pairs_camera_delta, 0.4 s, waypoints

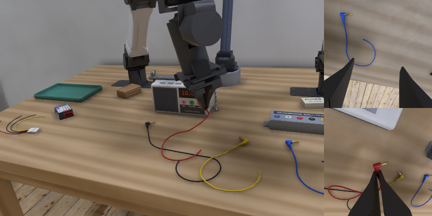R 93 -8 620, 33 89 32, 93 -36 3, 6. L 315 -19 442, 9 93 36, 93 5 -36, 75. Camera 318, -10 -91 -40

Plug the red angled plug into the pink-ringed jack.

R: position x=-30 y=+0 z=+14 rotation rx=-3.8 ry=-25.0 rz=-11.6 grip=-5 | L: position x=+0 y=+0 z=+0
